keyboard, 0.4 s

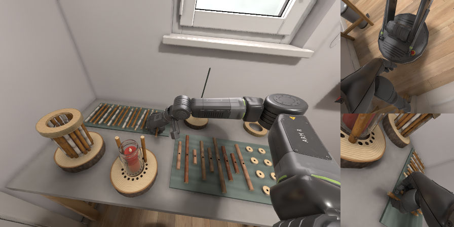R -39 464 393, 2 97 25, -100 1 5, 4, tips 14 32 124, 16 59 126, 6 44 70, -9 40 62, -21 39 56. L -298 631 -65, -48 88 -4, -88 -48 2, 96, tips 15 12 123, 21 -106 124, 4 -106 125, -13 -107 122, -28 -104 102. Base. Head -24 32. Camera 1270, 4 65 76, 100 -7 0

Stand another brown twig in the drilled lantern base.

R> r1 s4 z3 thumb 0 1 0 index 0 -1 -1 middle 0 0 2 ring 0 0 3 little 0 0 1
